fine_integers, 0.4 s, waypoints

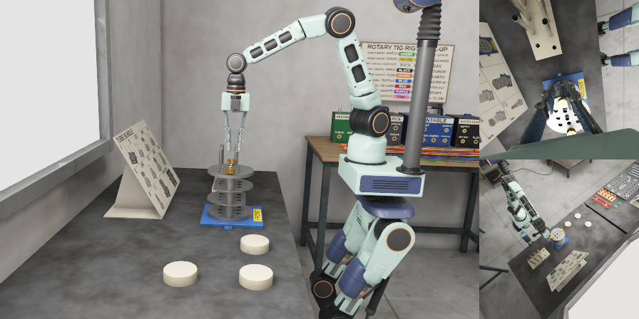R 505 40 1072, 0 1 -100, -100 -1 0, 22. Base. Camera 476 1469 1360, 1 -97 -23, -100 -1 4
50504,3972,107189,-22244,22039,67,2204,0,0,0

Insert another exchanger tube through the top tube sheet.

49861,-10469,106303,-22174,22133,53,2203,8,21,0
